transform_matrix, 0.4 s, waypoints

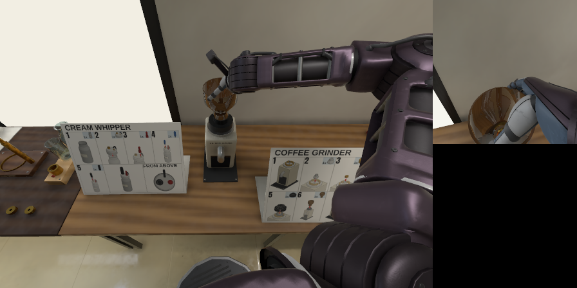R 561 -221 379, 50 36 -78, 58 -82 0, 81, tips 13 -21 98, 18 97 100, 3 97 101, -11 95 99, -23 87 86. Base. Head -22 51. Camera 122 -31 702, 58 -23 -78, -37 -93 0
matrix: 0.642 0.579 0.503 0.561 0.452 -0.815 0.361 -0.221 0.620 -0.004 -0.785 0.379; gripper: 0.081; thumb: 0.013 -0.021 0.098; index: 0.018 0.097 0.100; middle: 0.003 0.097 0.101; ring: -0.011 0.095 0.099; little: -0.023 0.087 0.086
base: 0.000 0.000 0.000
head: -0.381 0.894

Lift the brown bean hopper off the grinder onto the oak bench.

matrix: 0.640 0.579 0.504 0.561 0.452 -0.815 0.362 -0.220 0.621 -0.004 -0.784 0.383; thumb: 0.013 -0.011 0.102; index: 0.017 0.085 0.104; middle: 0.003 0.089 0.103; ring: -0.010 0.092 0.100; little: -0.024 0.087 0.086
